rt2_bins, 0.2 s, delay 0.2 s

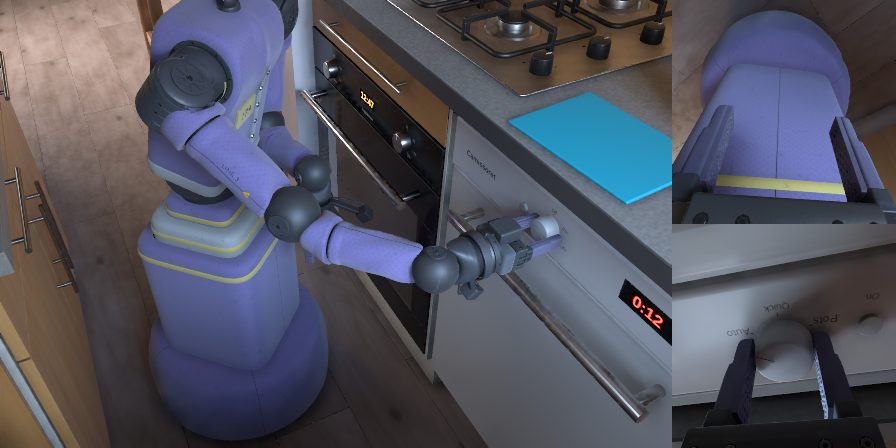R 629 -109 745, 70 71 -1, -71 70 5, 39. L 226 3 502, 0 0 -100, 0 -100 0, 68. Camera 608 -853 1366, -28 70 -66, 94 35 -3

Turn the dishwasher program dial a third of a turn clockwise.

0 128 128 128 128 128 128 53 128 128 128 128 128 128 0
